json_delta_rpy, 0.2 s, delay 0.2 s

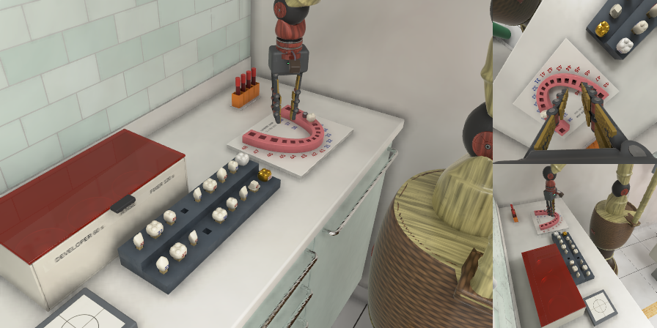R 533 -108 129, 0 -1 -100, 74 67 0, 30. Camera 30 828 710, 45 -68 -58, -83 -56 0

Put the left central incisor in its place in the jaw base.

{"arm": {"position": {"x": 4.5, "y": 55.6, "z": 0.3}, "rotation": {"roll": 0.3, "pitch": 0.4, "yaw": -8.2}}}
